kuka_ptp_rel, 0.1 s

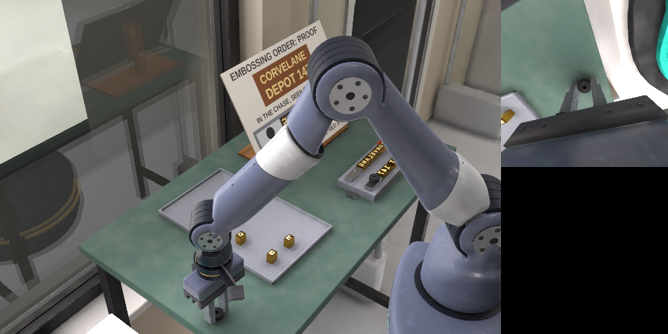R joints -19 48 90 1 42 44, 492 148 17, 0 1 -100, 44 90 1, 25. Torso joints 551. Base. Camera 212 780 874, 25 -76 -60, -95 -30 -2

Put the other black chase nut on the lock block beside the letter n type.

PTP_REL {A1 0.03, A2 -0.57, A3 0.00, A4 -0.02, A5 0.60, A6 -0.01}
GRIP(19.7)
